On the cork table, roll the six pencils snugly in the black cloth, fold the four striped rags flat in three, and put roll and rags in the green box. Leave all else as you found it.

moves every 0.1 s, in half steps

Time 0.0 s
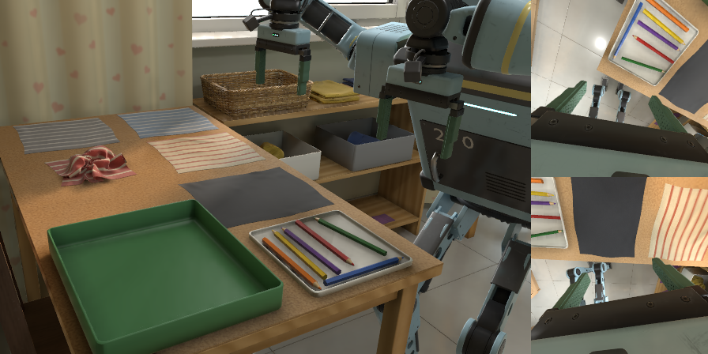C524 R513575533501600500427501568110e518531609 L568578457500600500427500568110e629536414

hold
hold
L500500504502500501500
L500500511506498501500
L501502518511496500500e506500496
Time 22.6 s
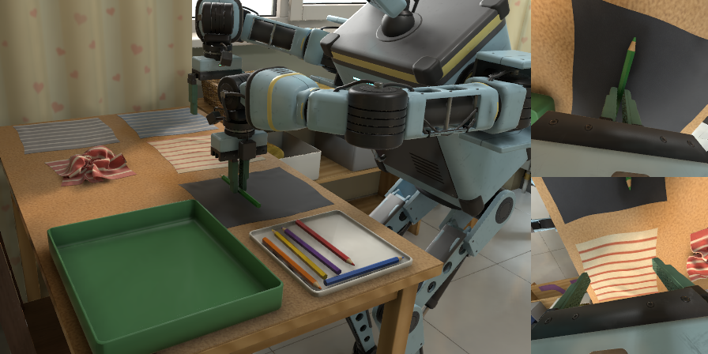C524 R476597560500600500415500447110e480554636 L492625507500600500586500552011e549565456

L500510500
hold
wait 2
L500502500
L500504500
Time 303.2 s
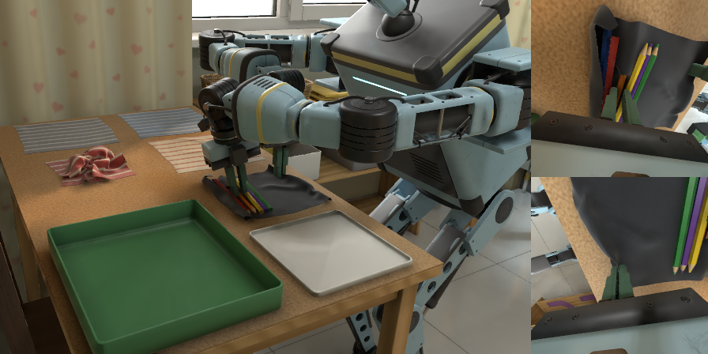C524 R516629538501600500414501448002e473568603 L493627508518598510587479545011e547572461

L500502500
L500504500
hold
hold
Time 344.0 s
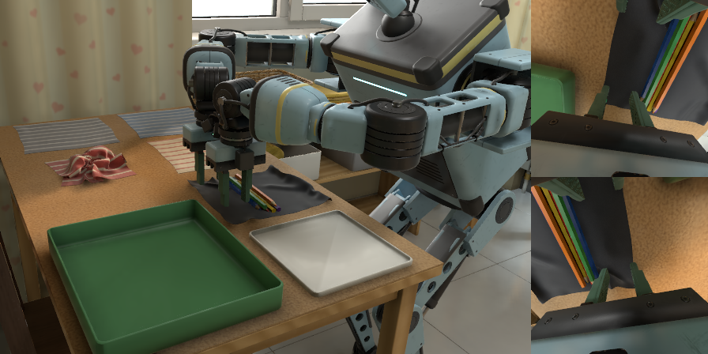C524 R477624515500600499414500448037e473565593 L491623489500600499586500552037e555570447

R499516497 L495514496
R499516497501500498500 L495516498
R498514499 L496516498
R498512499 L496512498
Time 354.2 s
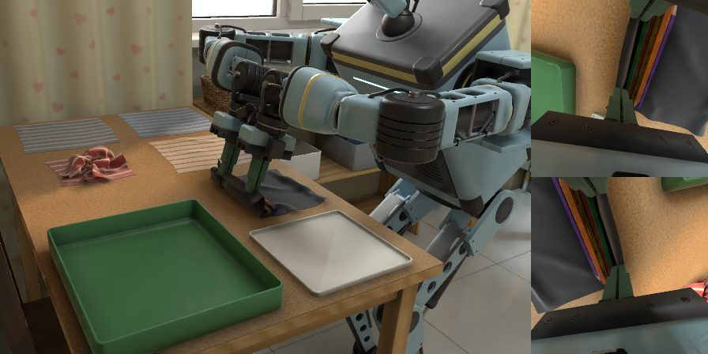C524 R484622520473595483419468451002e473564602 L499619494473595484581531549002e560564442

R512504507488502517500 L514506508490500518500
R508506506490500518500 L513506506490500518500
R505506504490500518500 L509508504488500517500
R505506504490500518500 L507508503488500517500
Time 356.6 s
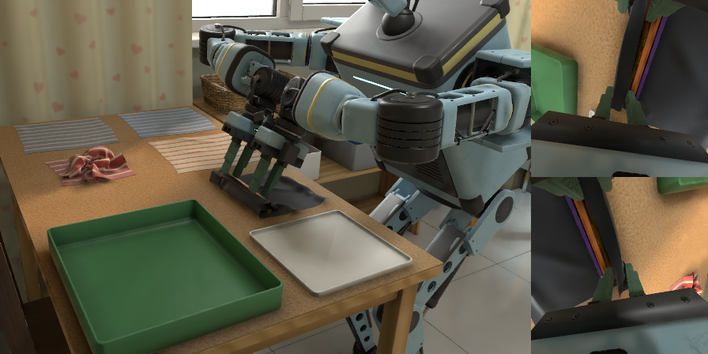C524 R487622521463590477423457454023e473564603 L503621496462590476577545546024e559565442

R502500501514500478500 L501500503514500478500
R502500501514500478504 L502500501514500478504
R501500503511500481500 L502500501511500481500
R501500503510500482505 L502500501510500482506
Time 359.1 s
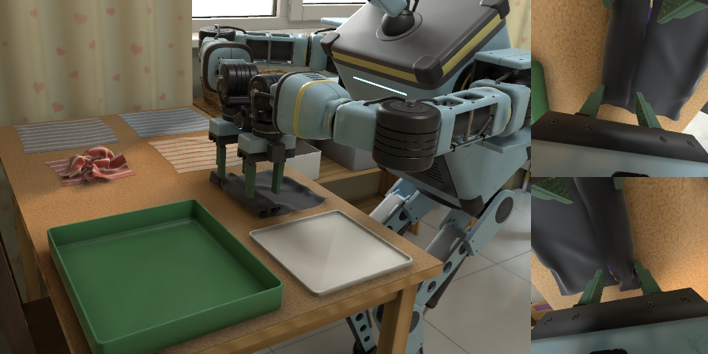C524 R489623523497600497415497448053e473564599 L505622498496600497586505552053e559568443

R516494509502500496494 L512492507502500496494
R519492512 L516492509502500496500
R519494512501500498500 L518494510503500497500
R519496511502500496500 L519496512503500497500
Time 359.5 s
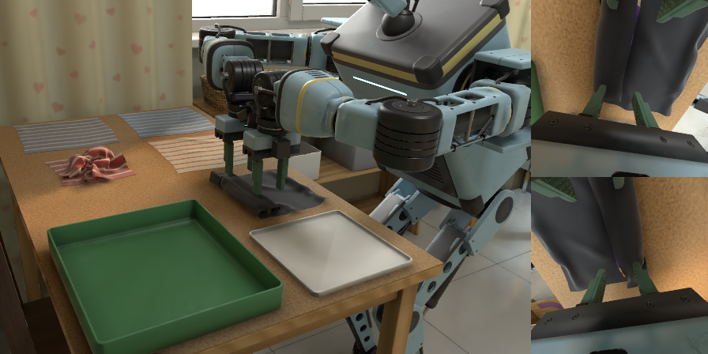C524 R493622525499600498415499448047e473564601 L509621500499600499586502552047e559568442

R521498511503500497496 L520498513501500498497
R524498515 L522500514501500498500
R528500516 L526500516
R531502518 L531502518
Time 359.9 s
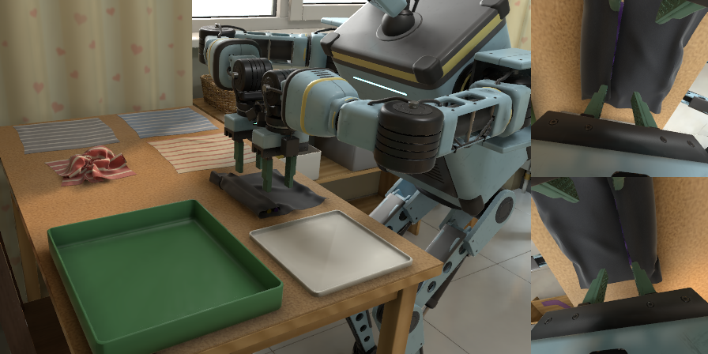C524 R499622528500600499415500448043e473564601 L514620503499600499586501552044e560568442

R534504522501500498497e499496506 L535504520500500500497
R538504523 L537504520e501496498
R538504523 L538502523
R537504520 L538502523501500498500
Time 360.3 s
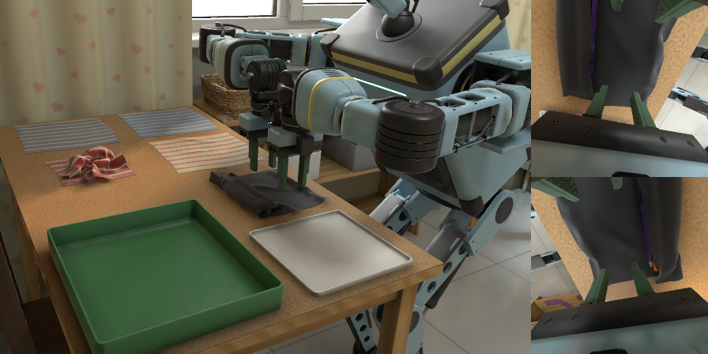C524 R506622532501600500415500448040e473563603 L521621507499600499586501552041e560568441

R534506522 L536506522
R531504518 L531504518
R528502516 L526504516500500500497
R519502511 L519502512
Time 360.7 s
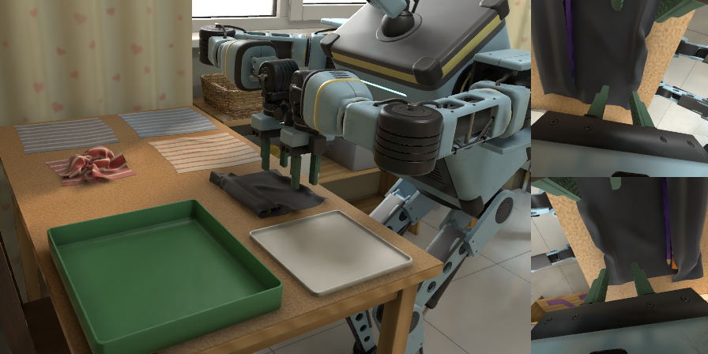C524 R513623537501600500415501448040e472564603 L529622512500600500586500552038e560569442

R512502507 L512502507
hold
hold
hold
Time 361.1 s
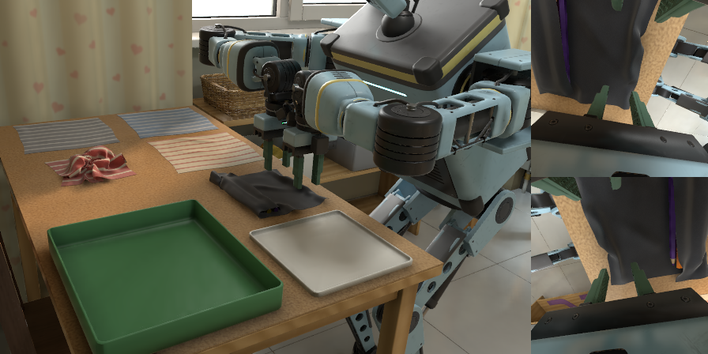C524 R514624538501600500415501448040e472565603 L529622512500600500586500552038e559569442

R500510500500500500497 L504508502
R498518499 L507518503
R498520499 L507520503
R497518501 L505518502
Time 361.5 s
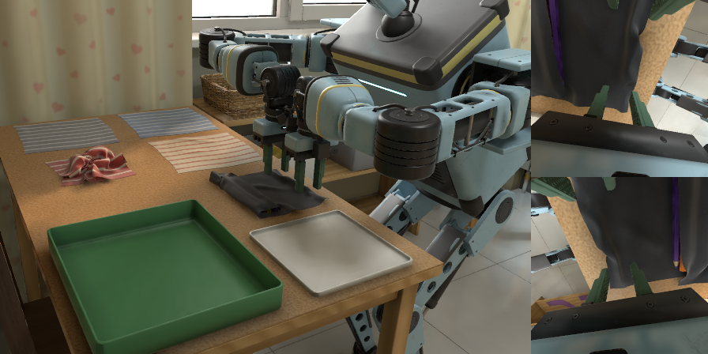C524 R514626537501600500415501448037e472566603 L531625513500600500586500552038e559571442

R499514502 L505514502
R500510500 L504512502
R500508500 L502508501
R498506499 L502504501
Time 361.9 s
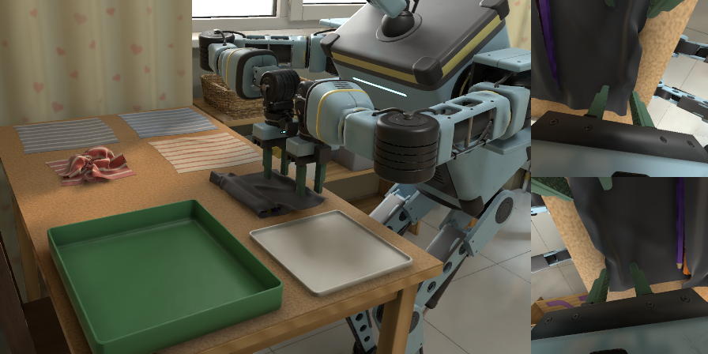C524 R514629538501600500415501448037e472568603 L531628513500600500586500552038e560573442

L502502501
R500500500
hold
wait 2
R500504500 L498504499
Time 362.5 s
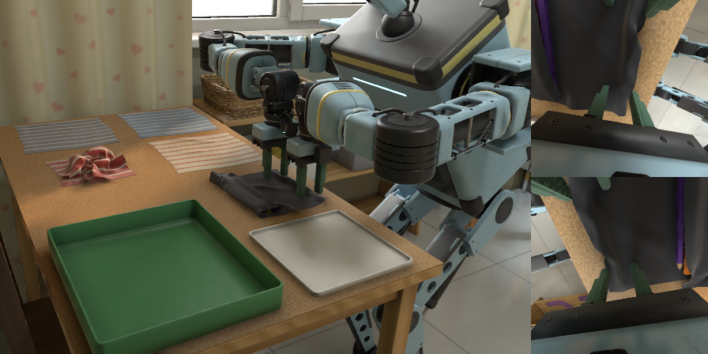C524 R514629538501600500415501448037e472568603 L532628513500600500586500552038e560573442

R500508500 L498508499
R500510500 L500510500
R500508500
R500508500501500498500 L500508500
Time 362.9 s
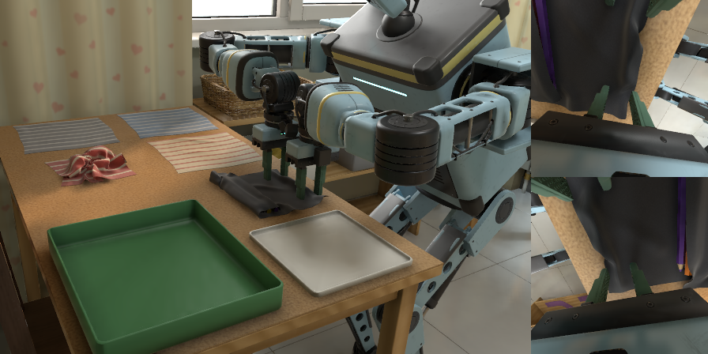C524 R514630538501600500415501448037e473569603 L531629513500600500586500552038e560573442

hold
R500506500
L500506500
hold
R500504500
hold
hold
R500506500
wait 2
R500506500500500500495 L500506500501500498495
R500504500
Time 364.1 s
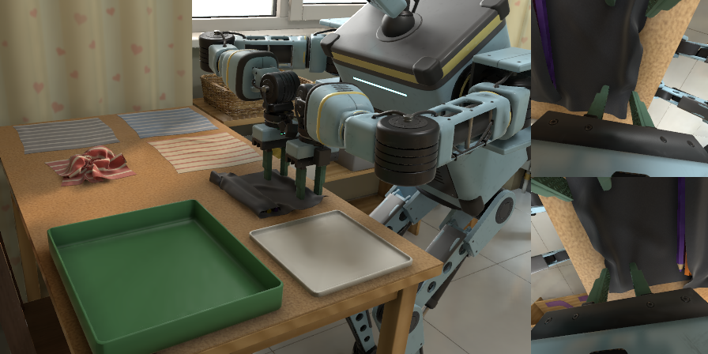C524 R514630538501600500415500448032e473569603 L531629513500600500585500552033e560574442

hold
R500506500
R500506500501500498495 L502506501500500500495
hold
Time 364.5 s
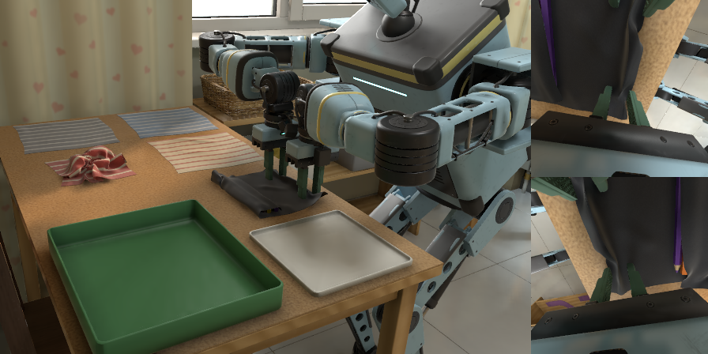C524 R514630538501600500415501448027e472569603 L531629513500600500585500552028e560574442

hold
hold
R500504500500500500496 L502506501499500497495
hold
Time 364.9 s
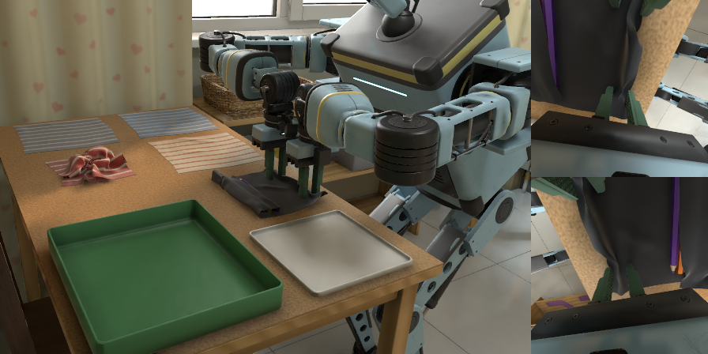C524 R514630538501600500415501448024e472569603 L531629513501600500585500552024e560574442

R500506500500500500497 L501506498500500500500
hold
R500506500501500498497 L500506500500500500495
hold
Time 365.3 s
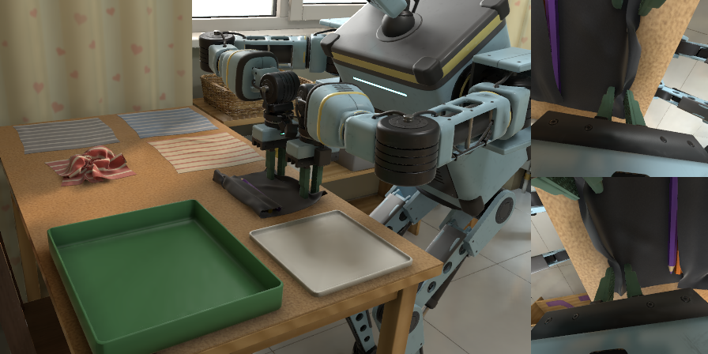C524 R514630538501600500415501448018e473569603 L532629513500600500585500552019e560574442

hold
hold
R500506500500500500495 L500506500500500500495
hold
hold
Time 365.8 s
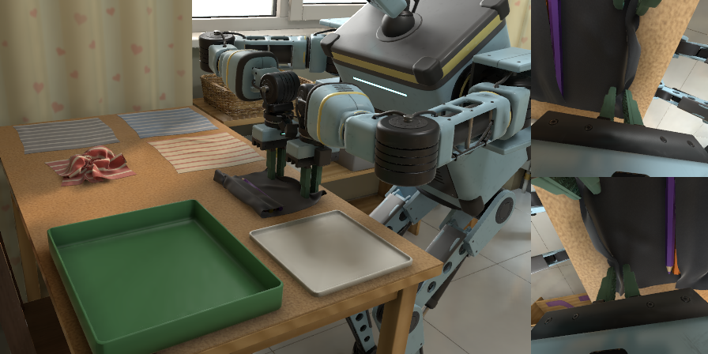C524 R514630537501600500415501448014e473569603 L532629513500600500585500552015e560574442

hold
R500504500498500499496 L501506498499500497495
hold
R500506500501500498497
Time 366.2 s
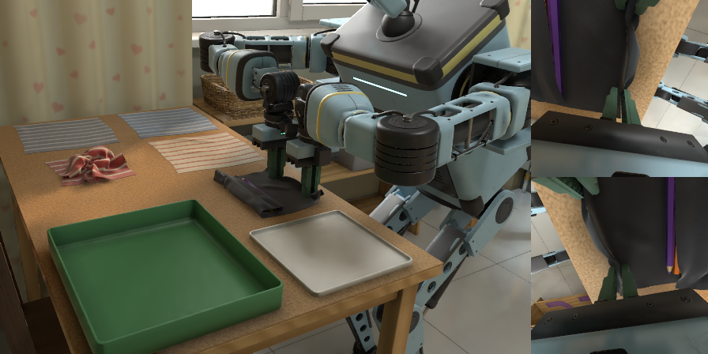C524 R514630538501600499415501448010e473569604 L532629513501600500585499552010e560574442

L499506497500500500500
R498506499500500500500 L498506499500500500497
hold
L500506500500500500504
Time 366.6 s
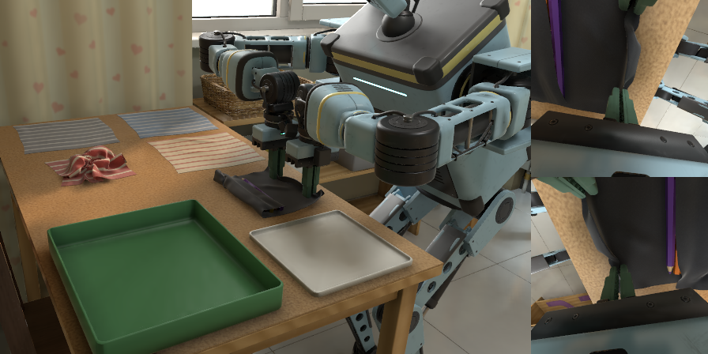C524 R514630538501600500415501448005e473569603 L532629513500600500586500552004e560574442

hold
R498506499500500500495 L500506500500500500495
hold
hold
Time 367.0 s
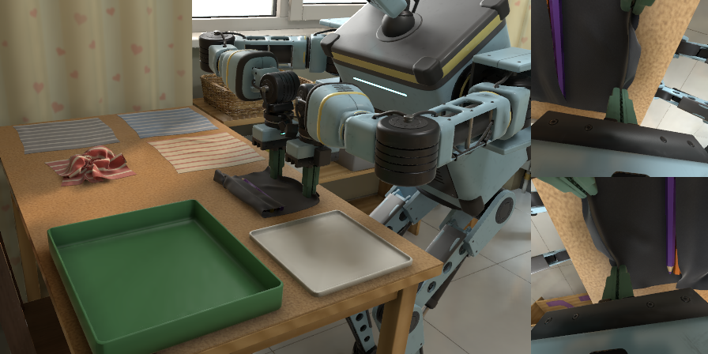C524 R514630538501600500415501448002e473569603 L531629513500600500585500552002e560574442

R498504499
hold
R498506499
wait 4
R498500499 L501502498
R498496499499500502500 L501496498
R498490499 L500488500
R498482499 L500480500
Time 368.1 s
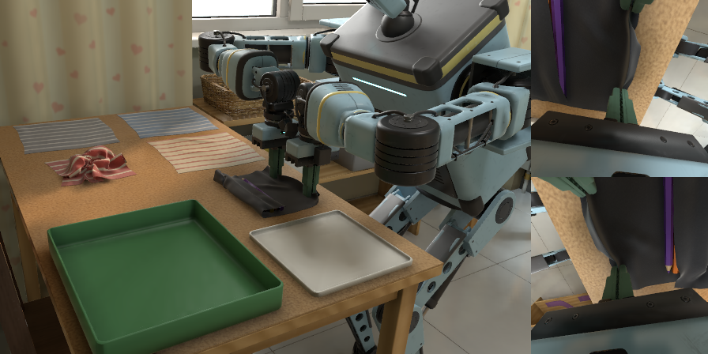C524 R514629538501600500415500448002e472568603 L531629513500600500586500552002e560573442

R496476498 L496472498
R495470498 L493466495
R492466494 L490464493499500497500
R488466493 L486462492
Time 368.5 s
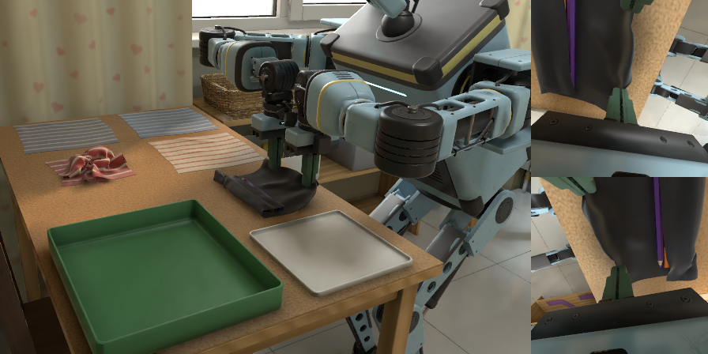C524 R512623537500600499415500448002e472565604 L530621512501600500586500552002e560569442

R486470492 L484464491
R484472491 L482468490
R482474490501500498500 L481474489501500498500
R481478489502500496500 L480474487503500497500
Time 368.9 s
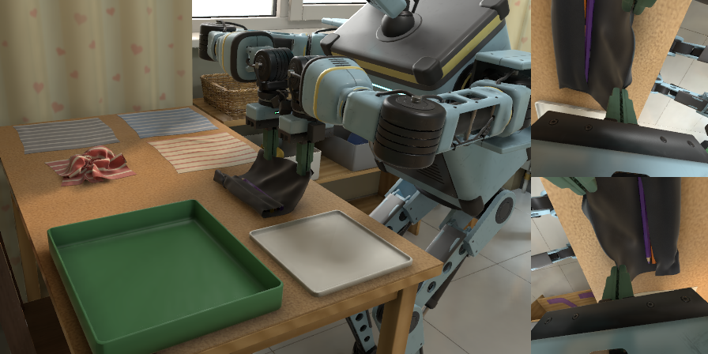C524 R509616535501600500415501448002e473562604 L527614510502600500586499552002e560566442

R480480487502500496500 L476478485503500497500
R480482487502500496500 L476482485502500496500
R476486485502500496500e502488496 L472484484502500496500
R472490484502500496500 L469486482502500496500
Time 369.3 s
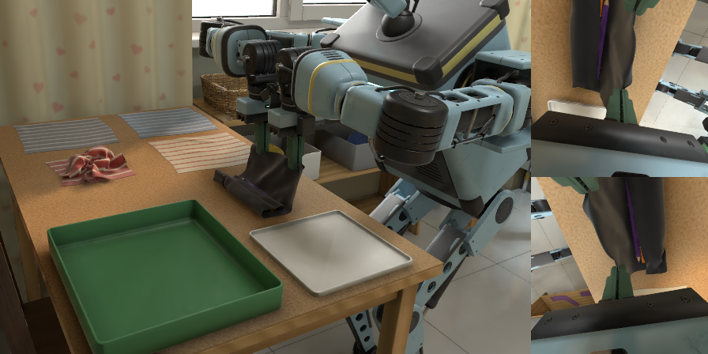C524 R504612532504600501415504448002e473560603 L521610507504600502586495552002e560564442

R470492483503500497500 L467490481502500495500
R470494483504500495500 L469494482502500495500
R476492485 L472494484503500497500
R482494490501500498500 L481494488
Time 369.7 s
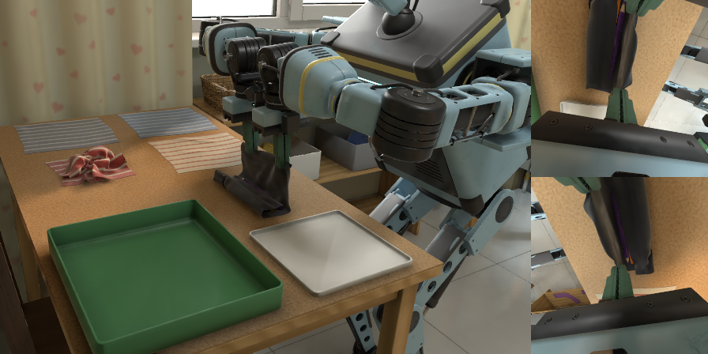C524 R498611528507600504415508448002e473560601 L514608503508600504585491551002e559563442

L492496494
hold
hold
R500500500501500498500 L500500500501500498500
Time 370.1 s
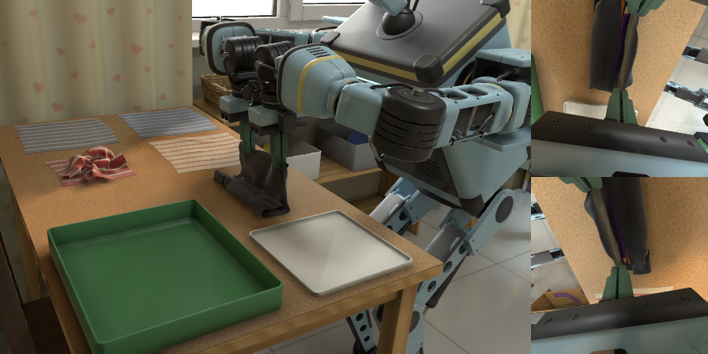C524 R497610528507600504415508448002e473560601 L513607502507600504585491551002e559563443

hold
hold
R488502493501500498500 L488502493501500498500
R478506486502500496500 L474506484502500496500
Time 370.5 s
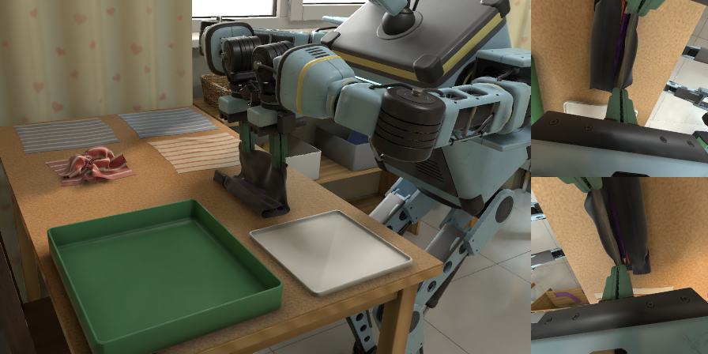C524 R497610528508600504415509448002e473560600 L513607502508600505585490551002e559563443

R474508484502500495500 L469508482502500495500
R476508485504500495500 L470508483502500495500
R478508486504500495500 L474508484503500497500
R480510487502500495500 L476512485503500497500
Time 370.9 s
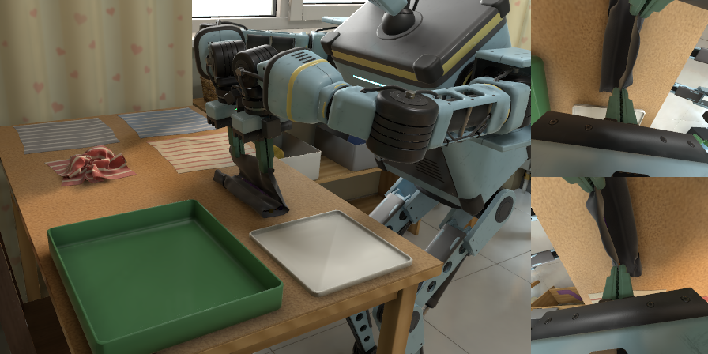C524 R491612524512599507415514448002e473561597 L506609498512599507585486551002e557565445

R479512489502500495500 L478514486502500495500
R481514489502500495500 L479514489502500495500
R482516490504500495500 L481516489502500495500
R485518489503500497500 L483520488502500495500e492504509
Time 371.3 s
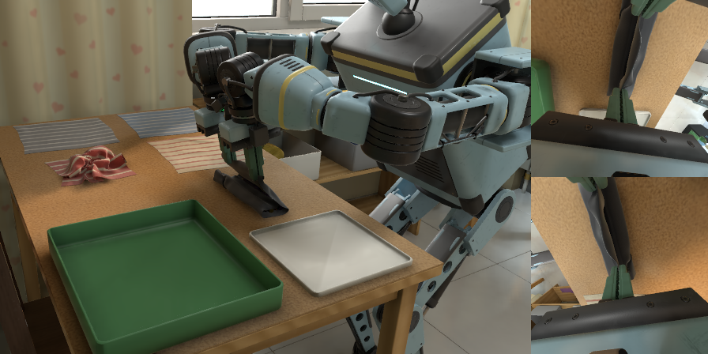C524 R487615521517598509416519449002e473564594 L501612495516598509584481551002e555567447

R486518492502500496500e500504489 L483522488504500495500
R486518492502500495500 L484520491503500497500
R488518493502500495500 L487522494502500495500
R492522494504500495500 L489526495502500495500
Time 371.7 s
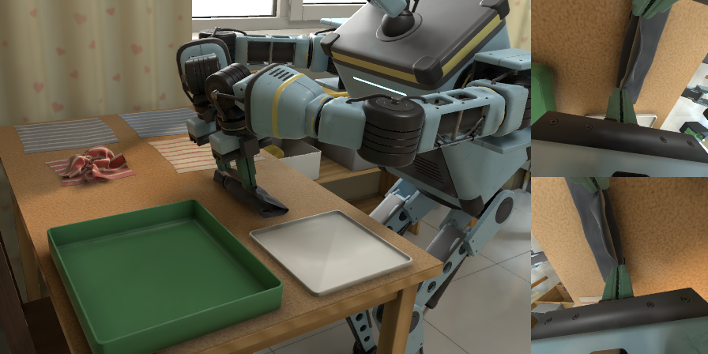C524 R484619520520597511417523449002e474565591 L498617493520597511583477550002e554569449

R491520496502500496500 L492526494
R493518495502500496500 L493524495501500498500
R497516497 L495522498501500498500
R498514499 L498520499
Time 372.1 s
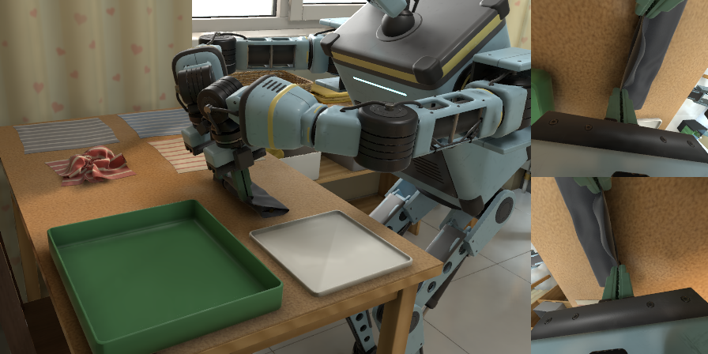C524 R483623519523597513418526450002e474568589 L496622492522597513583474550002e553572451

R498510499 L498516499
R498508499 L498512499
R500506500 L500508500
hold
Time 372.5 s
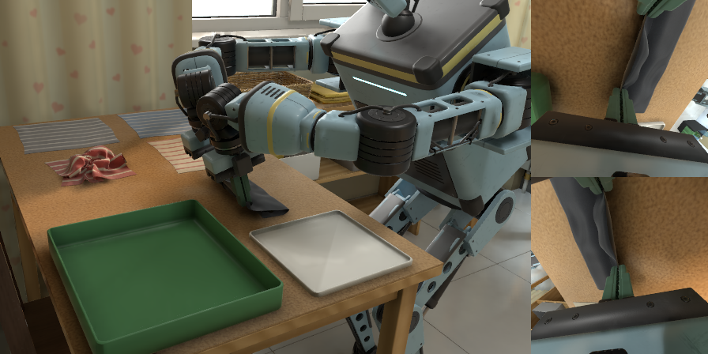C524 R482625519522597513418526450002e474569589 L496625492522597513583474550002e553573451

hold
hold
R500496500501500498510 L500498500501500498510
R502494501502500496509 L502494501503500497508
R502494501502500496500 L501494503
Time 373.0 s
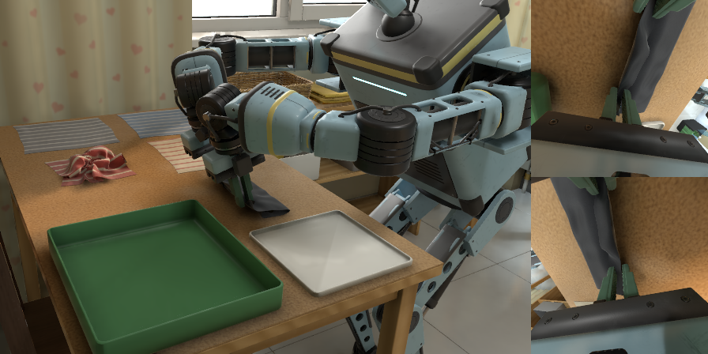C524 R482624519523596513418526450012e474569589 L496625492523596513583474550011e553573451

R500496500501500498506 L500496500501500498507
R498498499499500502500 L498498499497500501500
R498498499498500505507 L498498499496500505508
R496498498496500509500 L497498497493500510500
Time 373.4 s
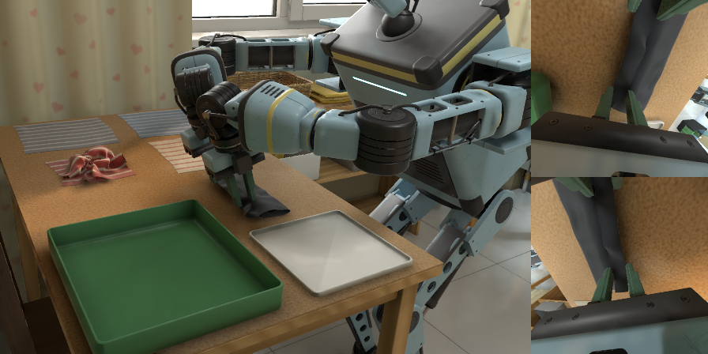C524 R482624519523597513418526450024e474568589 L496624492522597512583475550025e553573451

R495498496493500512508 L495498496494500513507
R495498496493500512500 L495500498494500513500
R495500498493500510508 L495500498493500510509
R493500497494500508500 L493498495494500508500e502488495
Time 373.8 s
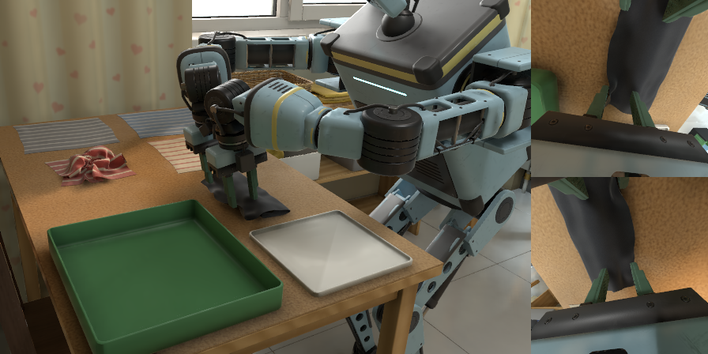C524 R481623518514599508416516448040e474567591 L495624491514599508585484551041e554572449

R493500497495500507509 L493498495495500507509
R493500495497500507500 L493498495497500507500
R492502494498500505508 L491498496498500505507
R493502495498500504500e500492500 L491498496498500505500
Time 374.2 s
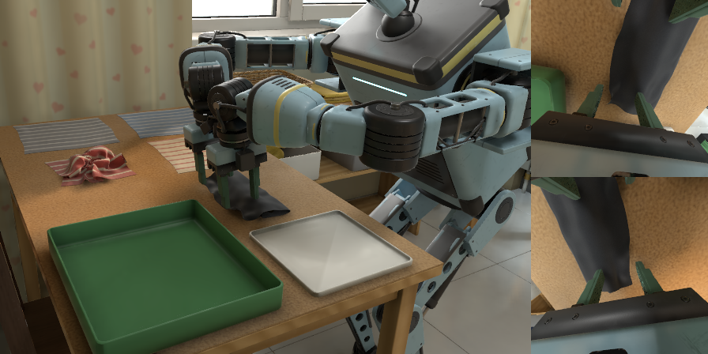C524 R480624517509599505415511448057e473567592 L493623490509600505585490551057e555570448

R495502498498500504503 L493498497497500503503
R495500498498500504500
R496502498 L496498498499500502500
L498500499
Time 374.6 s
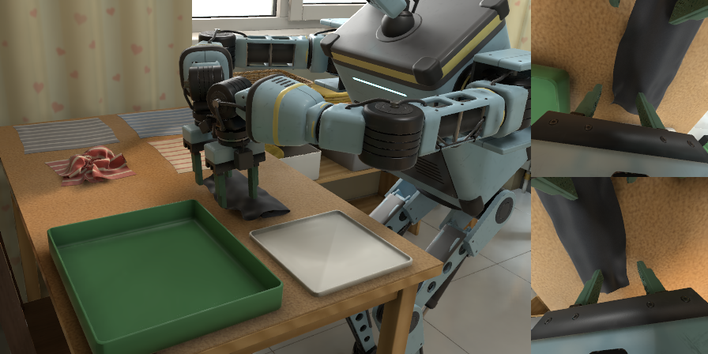C524 R479624516507600504415508448060e473566592 L492623490507600503585492551060e554570448

hold
hold
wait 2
R505494502497500503505 L509496504498500504506
R510488507495500507509 L518490510498500505510
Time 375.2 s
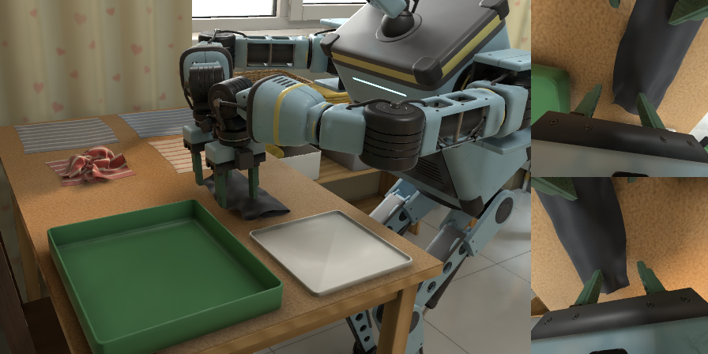C524 R479624517507600503415507448065e473566592 L493623490506600503586494551067e555570447

R514486508495500507500 L522488514496500505500
R516490509498500505503 L522492514496500505500
R517496512 L522496514498500504500
R520500513499500502500 L523500512499500502504
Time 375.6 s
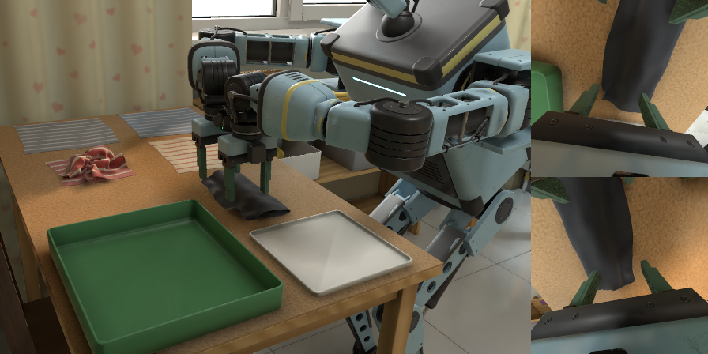C524 R482622518502600501415503448072e473565595 L497621493502600500586498552070e557569445

R525502513497500501500 L527502514499500502500
R527504514497500501503 L528502516499500502500
R526504516499500502500 L524502515499500502500e504494495
R524504515 L520504513
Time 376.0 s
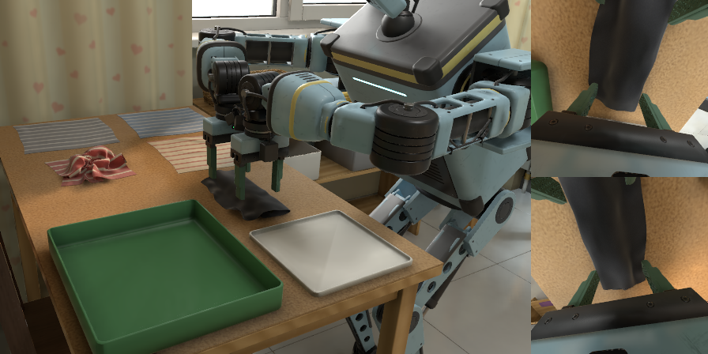C524 R488622522501600499415501448075e473565598 L503621496500600500586500552074e558569443

R517504512 L516504509
R510504507 L513506506500500500500
R505506502 L505506502
R502508501 L502510501
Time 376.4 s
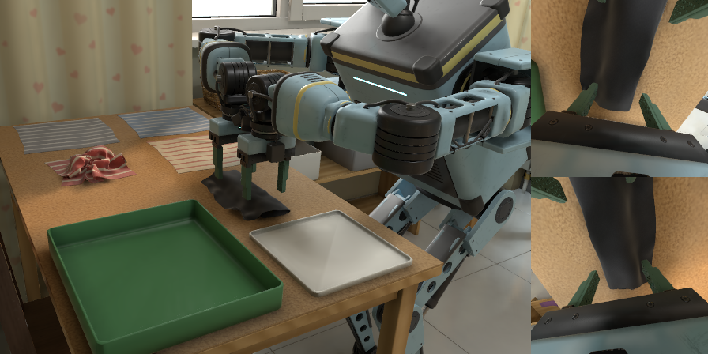C524 R490623523501600499415500448075e473566599 L506622498500600500586500552074e559569442

R500512500 L499512502
R500514500 L500514500
R500514500 L500514500
R500516500 L500514500
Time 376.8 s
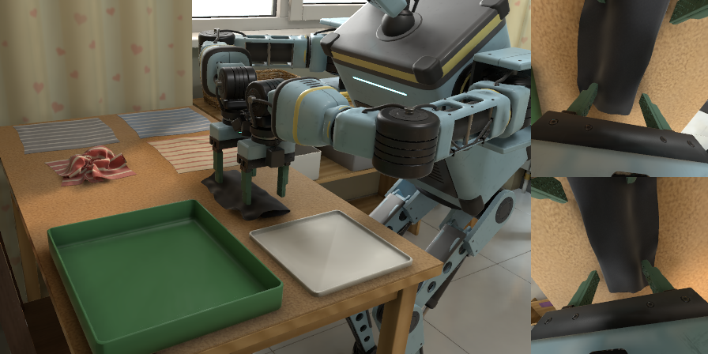C524 R490626523501600500415501448075e473567599 L506625498500600500586500552074e559571442

R500516500 L500514500
R500512500 L500514500
R500508500 L500510500
R500506500 L500506500
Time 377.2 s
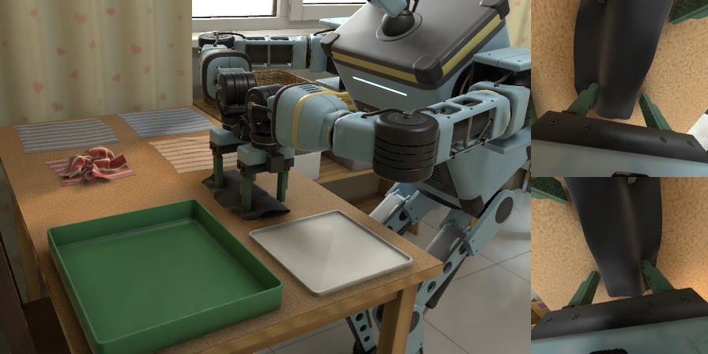C524 R491629523501600500415501448075e473569599 L506628498500600500586500552074e559572443

hold
hold
hold
R500500500500500500497
hold
